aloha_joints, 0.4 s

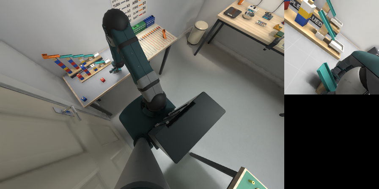R joints 4 47 118 -22 3, 578 -16 807, 1 3 -100, 99 -11 0, 21, tips 15 29 124, 20 65 125, 4 64 125. Torso joints 657. Base. Camera -16 138 1583, 28 -23 -93, -62 -78 0
[0.064, 0.815, 2.059, -0.383, 0.052, 0.22, 0.015, 0.029, 0.124, 0.020, 0.065, 0.125, 0.004, 0.064, 0.125, 0.657, 0.000, 0.000, 0.000]

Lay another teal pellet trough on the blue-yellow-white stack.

[0.060, 0.772, 2.069, -0.351, 0.055, 0.06, 0.017, 0.047, 0.119, 0.020, 0.053, 0.122, 0.005, 0.057, 0.123, 0.657, 0.000, 0.000, 0.000]
